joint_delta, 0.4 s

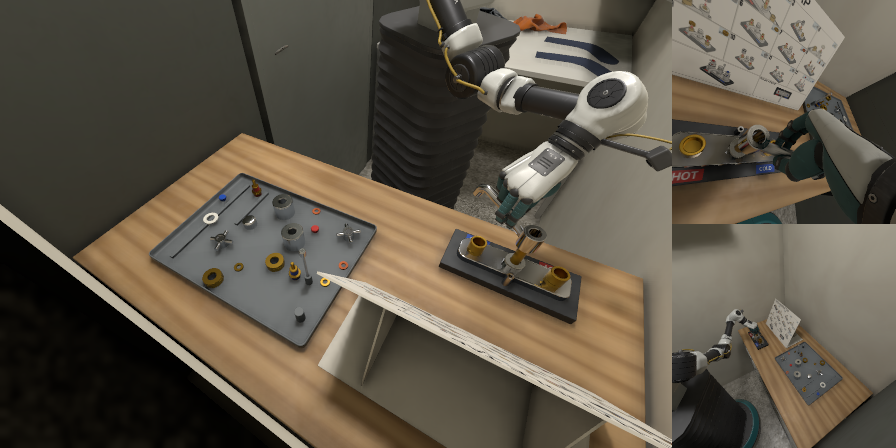R joints 43 -2 60 -40 -102 80, 560 -318 142, -6 0 -100, 3 -100 0, 12, tips 15 33 124, 23 60 125, 7 60 125, -10 43 56, -22 42 51. Torso joints 448. Base. Camera 747 -781 589, -58 28 -76, 47 88 -4

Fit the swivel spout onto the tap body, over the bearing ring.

R508495475495501520488t502519493i499491497m499490496r500500500l501500500 B500500500
